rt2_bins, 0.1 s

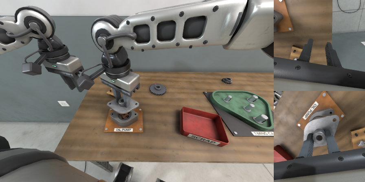R 308 144 950, 0 0 -100, 27 96 0, 29. L 306 343 961, 0 0 -100, 0 100 0, 32. Base. Head 19 44. Camera 118 27 1210, 68 23 -70, 32 -95 0

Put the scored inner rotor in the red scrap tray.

0 130 113 131 128 128 128 254 128 111 127 128 128 128 181 128 128 128 128 128
